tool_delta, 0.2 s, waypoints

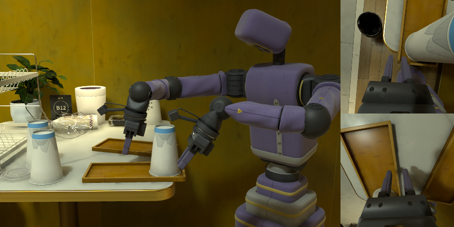R -133 322 1019, -26 97 0, -3 0 100, 24. L 31 322 893, -57 82 -2, -3 0 100, 18. Camera 378, 0 21 98, 100 0 0

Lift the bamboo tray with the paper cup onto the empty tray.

R494497511500500500500 L496508513500500500500
